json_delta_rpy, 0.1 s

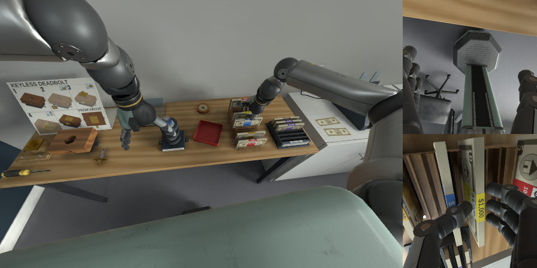R 585 -359 136, 32 -3 -95, 95 -6 32, 18, tips 0 -6 143, 23 30 147, 0 30 146, -23 29 146. L 397 107 312, 0 0 -100, 0 -100 0, 126, tips 0 76 145, 23 -74 147, 0 -74 147, -23 -74 147. Base. Camera 127 -14 677, 57 -10 -82, -18 -98 0

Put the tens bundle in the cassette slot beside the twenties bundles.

{}
